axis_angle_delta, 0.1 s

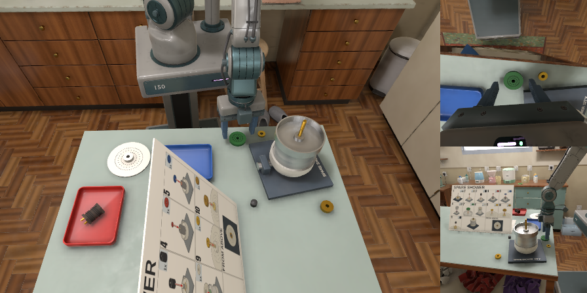R 410 132 34, 1 0 -100, -2 100 0, 65. Base. Camera 892 -24 627, -59 13 -80, 20 98 1

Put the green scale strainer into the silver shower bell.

position: 0.0 -0.1 -0.5
base: 0.0 0.0 0.0
